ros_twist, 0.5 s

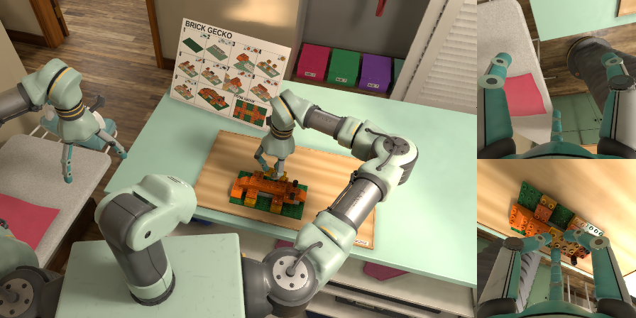R 485 -269 101, -3 8 -100, -35 -94 -6, 24, tips 0 -18 145, 20 10 146, -18 9 146. L 450 219 235, 0 0 -100, 0 -100 0, 142, tips 0 82 147, 71 -41 147, -71 -41 147. Base. Camera -209 -106 970, 65 -6 -76, -7 -100 2

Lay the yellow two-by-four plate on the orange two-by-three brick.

right_twist: {linear: {x: -0.008, y: 0.005, z: -0.001}, angular: {x: 0.01, y: 0.01, z: 0.01}}
right_gripper: {position: 0.009}
right_thumb: {thumb_x: 0.000, thumb_y: 0.000, thumb_z: 0.000}
right_index: {index_x: 0.000, index_y: 0.000, index_z: 0.000}
right_middle: {middle_x: 0.000, middle_y: 0.000, middle_z: 0.000}
left_twist: {linear: {x: 0.001, y: 0.000, z: 0.000}, angular: {x: 0.00, y: 0.00, z: 0.00}}
left_gripper: {position: 0.142}
left_thumb: {thumb_x: 0.000, thumb_y: 0.000, thumb_z: 0.000}
left_index: {index_x: 0.000, index_y: 0.000, index_z: 0.000}
left_middle: {middle_x: 0.000, middle_y: 0.000, middle_z: 0.000}
cmd_vel: {linear: {x: 0.000, y: 0.000}, angular: {z: 0.000}}
